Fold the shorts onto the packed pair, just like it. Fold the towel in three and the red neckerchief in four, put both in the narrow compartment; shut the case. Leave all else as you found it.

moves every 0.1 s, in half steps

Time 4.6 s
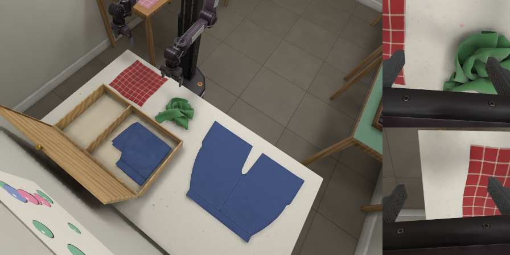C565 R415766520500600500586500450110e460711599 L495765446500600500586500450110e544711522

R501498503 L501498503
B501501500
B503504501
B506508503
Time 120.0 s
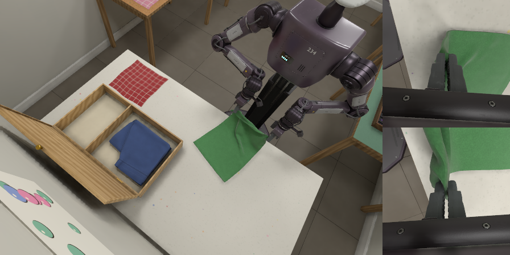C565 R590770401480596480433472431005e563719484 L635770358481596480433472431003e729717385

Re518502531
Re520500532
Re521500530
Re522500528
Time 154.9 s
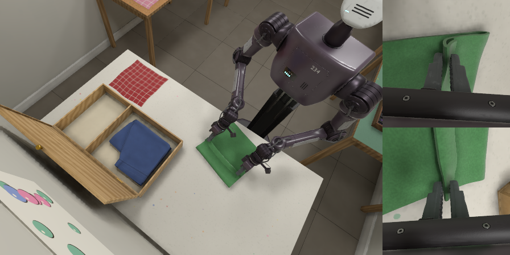C565 R554797366460586468433449446010e595728468 L594797316460586468433449446012e701730357

R511498510513500482530e511506487 L512500508512500484529
R513498509513500482500 L512500508515500483500
R513500511513500482535 L511498510515500483511
R513500511513500482500 L513498511513500482500
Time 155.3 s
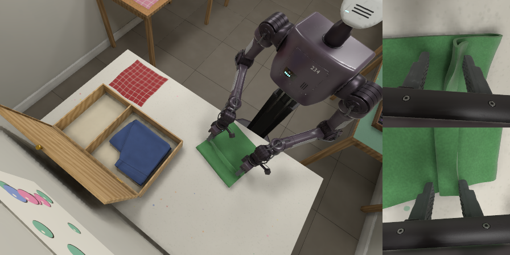C565 R557797368473594478427465442040e599730465 L596797318472593478427464441045e697731359

R514500512515500483500 L514500512513500482500
R516502512516500481500 L516502512516500481500
R518502513516500481500 L517504515517500479500
R522502515513500482500 L521504517514500480500
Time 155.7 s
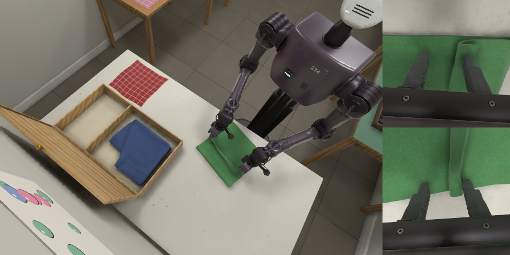C565 R560798370487598489423483439045e605732458 L600798321487599490423483438045e691732361

R522502518512500486500 L524502519512500486500
R527502522510500489500 L525500521509500491500
R529500523506500492500 L529500523506500492500
R531498524505500494500 L531498524504500493500
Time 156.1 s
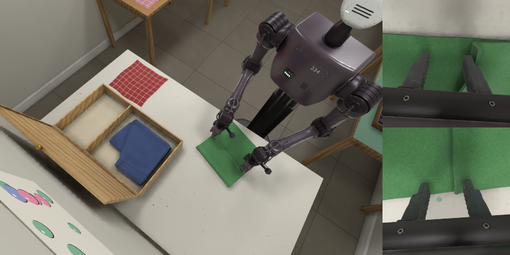C565 R566798375495600495422493438045e610732457 L606798325494600496422493438045e691732363

R531498524504500495500 L532498525503500495500
R531498527 L532498525504500495500
R532494525502500496500 L531496527504500497500
R532490525503500495500 L530490526504500497500
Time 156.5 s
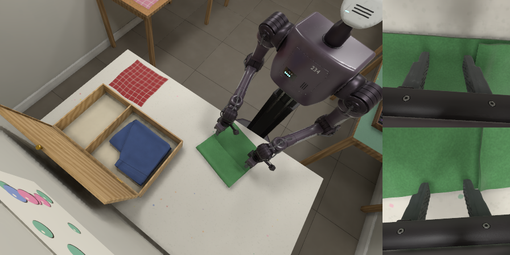C565 R572798380497600497422496438045e613731462 L612798330497600498422496438045e696731366

R530484526504500497500 L531484524502500496500
R527480522503500499500 L527480522502500496500
R522480518501500498500 L524480519
R518486513 L517484515
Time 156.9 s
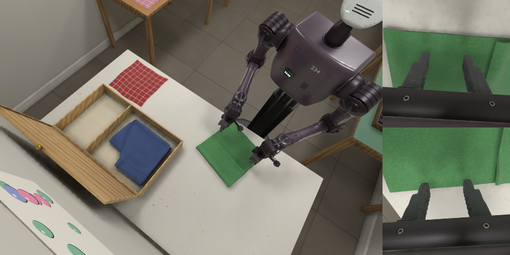C565 R578793385499600499422499438045e616729467 L618793335499600500422499437045e702729368

R511490510501500498500 L511490510501500498500
hold
L502498501
hold
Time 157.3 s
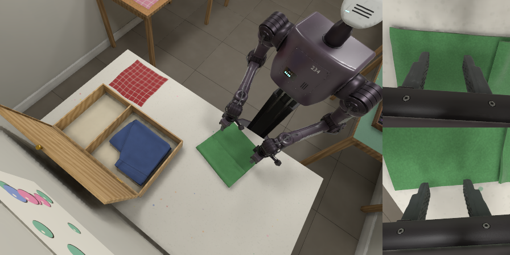C565 R579793385500600499422500438045e617729468 L619792336500600500422500437045e703728368

hold
R511500510 L510500507
R521500517 L519500516
R530502526 L530502526
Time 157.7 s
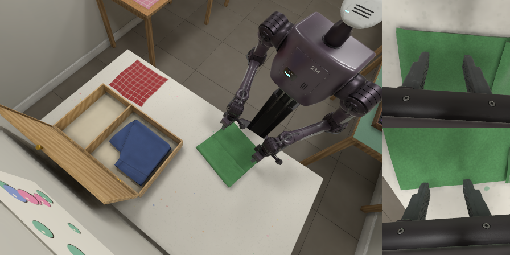C565 R582793388500600499422500438045e617728470 L622793338500600500422500437045e705727368

R538504532502500501500 L534504530
R537508534 L532510529
R529514528 L528514525
R521522517 L521522517
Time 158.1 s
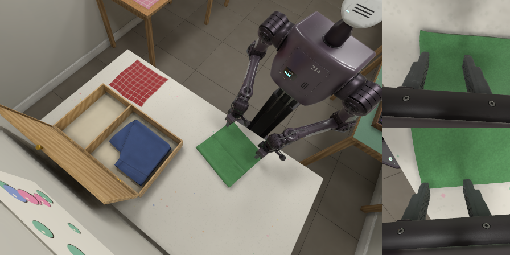C565 R589795394500600500422500438045e617724478 L628795344500600500422500437045e713724369

R513528511 L513528511
R506526505 L508528506
R504520502 L503520504
R504510502 L501510503
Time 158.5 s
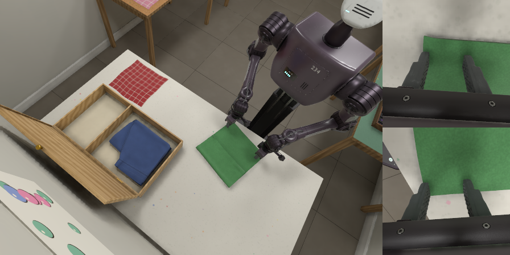C565 R590801395500600500422500438045e617724478 L629801345500600500422500437045e714724369

R502502501
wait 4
L500500500
hold
L500500500
hold
hold
hold
R502502501 L502502501
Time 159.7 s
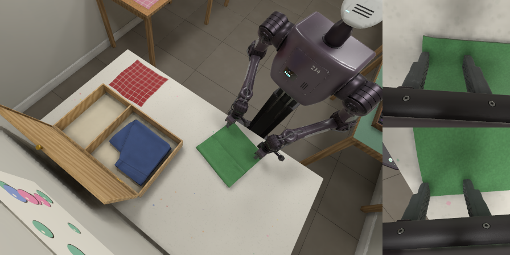C565 R590801395500600500422500438045e617724478 L629801345500600500422500437045e713724369

L502504501
L502504501
R500500500 L502504501
R500502500 L500504500
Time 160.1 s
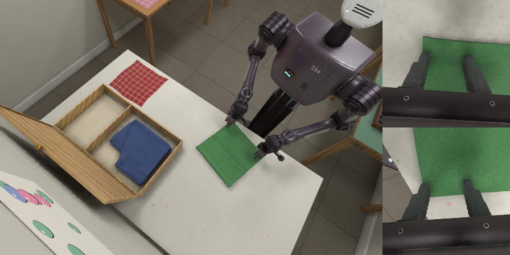C565 R590801395500600500422500438045e617724478 L629802345500600500422500437045e713724370

hold
R501502503 L502502501
R502504501500500500494 L502504501500500500494
R500504500 L500504500
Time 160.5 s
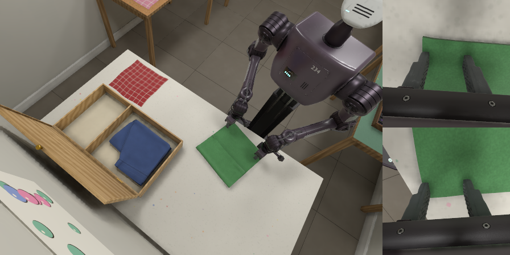C565 R590802395500600500422500438045e617724478 L629802345500600500422500437045e713724370

R498504499500500500490 L498502499500500500490
R496504498 L496504498
R495504497500500500490 L495504496500500500490
R495502497 L497502496500500500493
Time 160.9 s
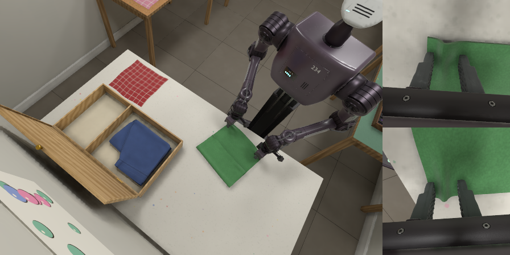C565 R590802395500600500422500438029e618724477 L628802344500600500422500437032e712724369

R496502498500500500493 L497504496500500500490
R495504497 L497504496
R496504498500500500494 L497504496500500500494
R496504498 L497504496
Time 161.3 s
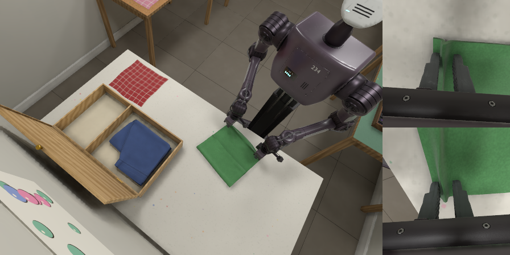C565 R589802394500600500422500437017e618725476 L628802344500600500422500437017e711725370

R496504498500500500494 L497504496500500500494
R495504497 L495504496
R496504498502500501497 L495504496500500500496
R496506498 L497506496
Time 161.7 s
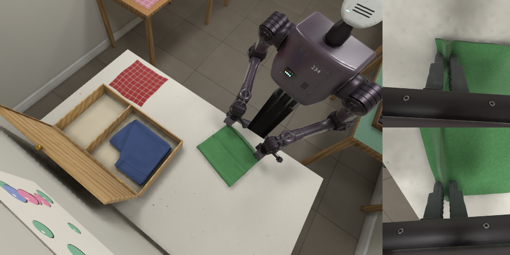C565 R588802393500600500422500437007e617725476 L627802343500600500422500437007e710725370

R495506497500500500500 L497506496
R495504497 L495506496
R495504497 L495506496
hold
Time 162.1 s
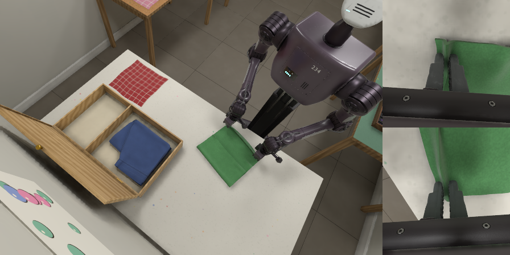C565 R587802393500600500422500437007e618726475 L626802343500600500422500437007e709726370

L499504497
hold
hold
R497500501 L499500497
R495494497 L497494496
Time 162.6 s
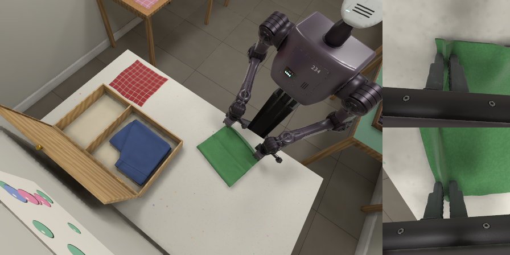C565 R587802393500600500422500437007e618726475 L626802343500600500422500437006e709726370

R492482494501500498495 L495482496501500498500
R490470493502500496500 L494470495501500498495
R488464492504500497500 L491464491502500496500
R486460488504500497500 L487460489503500495500
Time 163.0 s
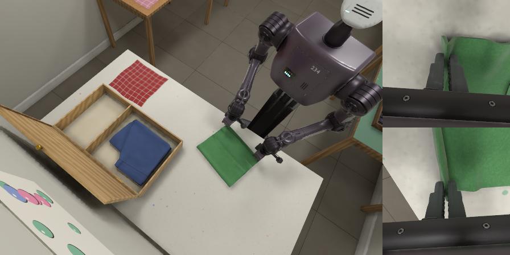C565 R585796391502600502422502437004e618727472 L624796341502600501422502437004e708726369

R483460485504500495500 L484460488504500495500
R481462484505500494500 L481462484504500495500
R478466482506500492500 L478466480506500492500
R477470480506500492500 L475470479506500492500
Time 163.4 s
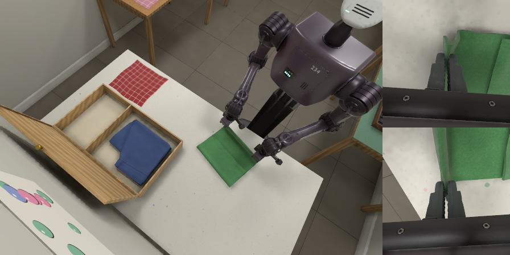C565 R580788387506600505422508438004e618729464 L620788337506600505422508438004e700729369

R474474476506500492500 L473472478506500492500
R471474477507500490500 L471474477507500490500
R471478477509500491500 L469478476508500488500
R469482476509500491500 L470482474507500490500
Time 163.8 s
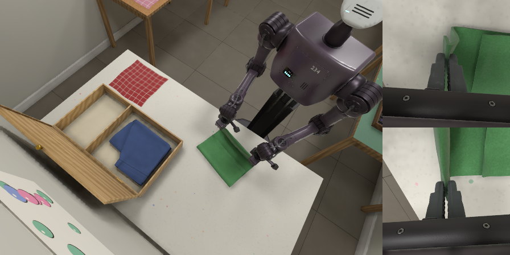C565 R574783382512599509423515438004e615732452 L614783332512599510423515438004e687732366

R467486472507500490500 L469488473507500490500
R467492472507500490500 L467492472508500488500
R467498472510500489500 L467498472508500488500
R467504472510500489500 L466502474509500491500
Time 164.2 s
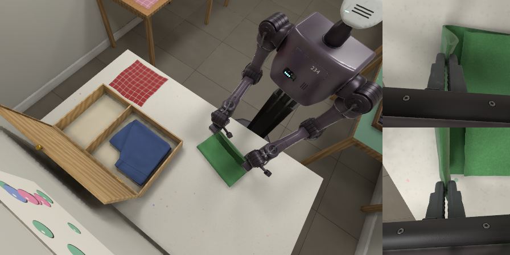C565 R566781375521596517425527440004e607733439 L605781325521596516425527440004e673733360

R468508475507500490500 L468508475509500491500
R468512475507500490500 L468514475507500490500
R469516476507500490500 L470516474507500490500
R469520476507500490500 L469518476507500490500
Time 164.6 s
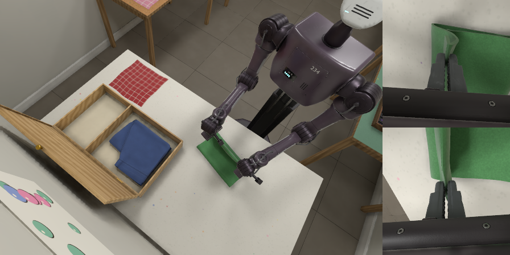C565 R558784369528593523427536442004e599731428 L598784319528593522427536442004e661730353

R471522477509500491500 L470520479507500490500
R471524477508500493500 L471524477507500490500
R474526480506500492500 L475528479506500492500
R478530482506500492500 L478530482506500492500
